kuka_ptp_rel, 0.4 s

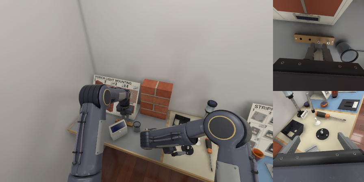R joints -26 60 21 103 -87 94 -19, 468 -70 134, 52 -68 -52, -84 -52 -16, 110. L joints 0 49 -15 74 -11 55 -3, 573 297 73, 0 0 -100, 0 -100 0, 22. Torso joints 517. Base. Camera 56 30 746, 76 27 -59, 33 -94 0

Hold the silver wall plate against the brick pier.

R: PTP_REL {A1 0.81, A2 7.34, A3 5.39, A4 0.21, A5 -11.63, A6 0.18, A7 -10.56}
L: PTP_REL {A1 0.06, A2 0.14, A3 0.01, A4 0.02, A5 0.00, A6 -0.17, A7 0.00}
SET_torso({t1 1.5})
